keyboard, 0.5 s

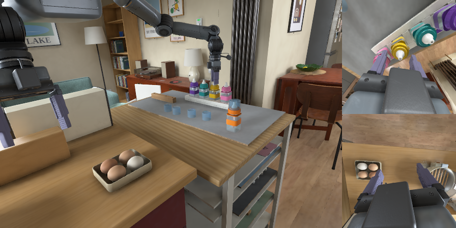R -274 157 351, 23 94 -25, -55 -9 -83, 94. L 251 276 1200, 0 100 0, 0 0 100, 64. Base. Camera 436, -3 37 93, 100 7 0

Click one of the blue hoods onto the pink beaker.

L> a16 r9 s42 q52 z5
